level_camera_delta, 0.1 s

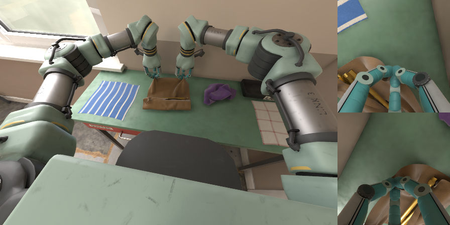R 80 413 518, 1 99 17, -6 17 -98, 0, tips 0 -4 148, 6 3 147, -6 6 146. L -80 415 528, 1 99 17, 6 -17 98, 0, tips 0 4 147, 5 -5 147, -7 -1 146. Base. Head 10 56. Camera 1244, 0 83 56, 100 0 0

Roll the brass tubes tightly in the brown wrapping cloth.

R501519513503500499546t500532476i464479463m533478468 L500518513503500500547t500468475i466522465m536518466
